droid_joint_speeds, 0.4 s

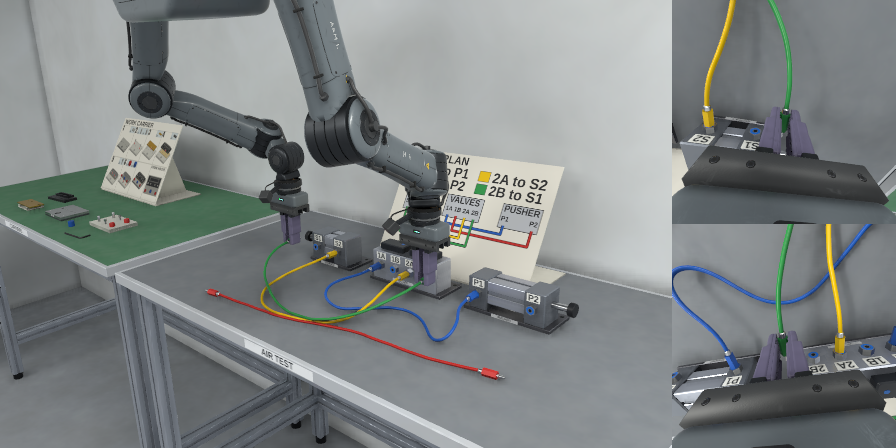R joints 5 11 -24 71 -31 -67 43, 384 -158 73, 0 0 -100, -18 98 0, 13. L joints -4 28 -26 83 -46 -58 82, 307 255 73, 0 1 -100, -18 98 1, 13. Torso joints 772. Base. Camera -451 -1077 591, 53 79 -30, 82 -57 -5

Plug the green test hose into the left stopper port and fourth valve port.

[0.05, -0.08, -0.16, -0.09, 0.13, -0.01, 0.03, 1.00, 0.07, -0.11, -0.12, -0.07, 0.11, -0.04, -0.05, 1.00, 0.000, 0.000, 0.000, 0.000]
